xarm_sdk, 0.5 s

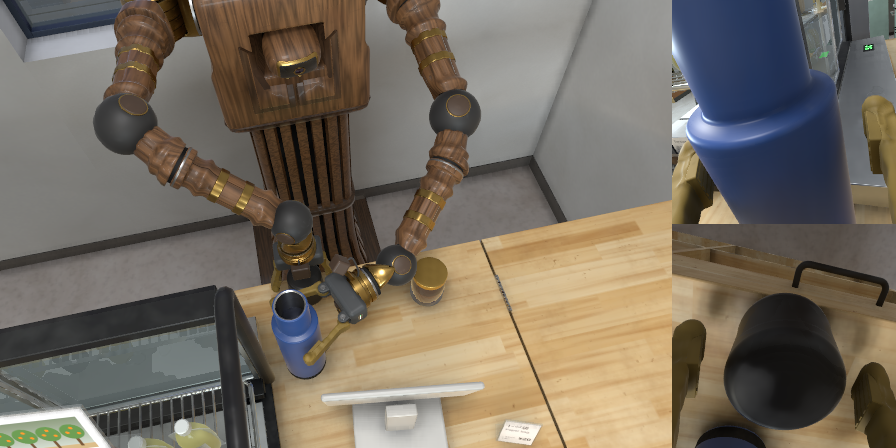R 502 -61 960, 0 0 -100, 4 100 0, 100. L 648 -93 1067, 35 -94 -6, -94 -35 0, 100. Camera 1010 -47 1929, -54 6 -84, 20 98 -5
right.set_servo_cartesian([502.0, -60.6, 959.6, 180.0, -0.2, 177.5])
right.set_gripper_position(850)
left.set_servo_cartesian([647.7, -92.5, 1067.3, 177.9, -86.7, -67.5])
left.set_gripper_position(850)

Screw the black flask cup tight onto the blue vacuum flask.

right.set_servo_cartesian([502.0, -59.6, 954.1, 179.9, 0.0, 177.5])
left.set_servo_cartesian([652.2, -94.2, 1066.3, 181.2, -86.9, -70.3])
